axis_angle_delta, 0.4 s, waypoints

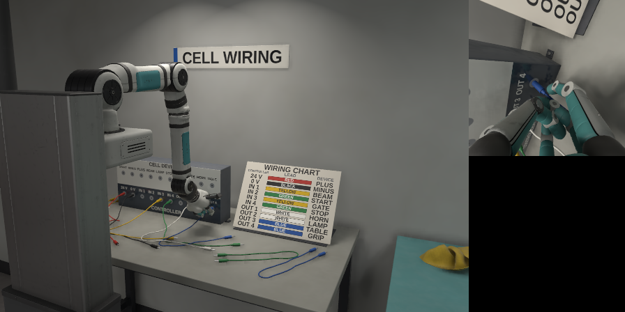R 664 1 72, 75 0 -66, -53 59 -61, 21, tips 0 28 98, 13 -4 147, -7 -11 122, -8 11 147, -26 -8 109. Base. Camera -719 -782 643, 88 42 -20, 43 -90 1

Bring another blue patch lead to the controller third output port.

position: -1.5 -2.3 2.8; gripper: 2.2; thumb: 0.0 -0.1 0.2; index: 0.0 0.0 0.0; middle: -0.2 -0.2 -0.3; ring: 0.0 0.0 0.0; little: 0.0 0.0 0.0
base: 0.0 0.0 0.0
